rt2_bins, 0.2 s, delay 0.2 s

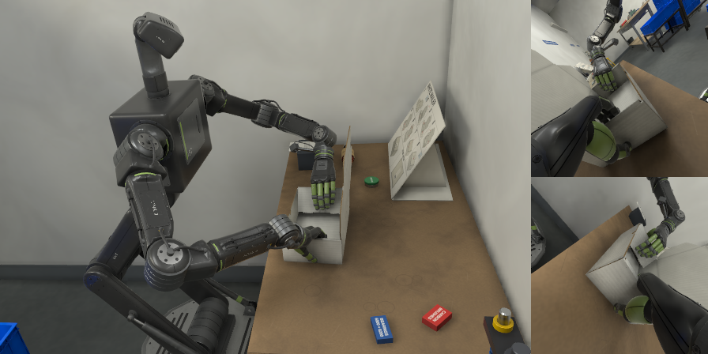R 447 -146 20, 35 7 -93, -3 100 7, 6, tips 15 50 123, 20 70 125, 4 70 125, -12 70 122, -27 70 109. L 438 113 42, 6 -26 -96, 2 97 -26, 44, tips 15 -19 124, 21 -77 125, 4 -80 125, -12 -79 122, -28 -78 109. Base. Camera 627 -1203 884, -23 85 -48, 97 20 -11

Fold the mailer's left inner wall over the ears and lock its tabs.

0 128 128 128 128 128 128 255 128 128 128 128 128 128 128 128 128 128 128 128 128 128 128 130 130 125 130 105 128 178 128 125 128 127 130 127 128 129 128 128 129 128 128 129 128 128 128 128
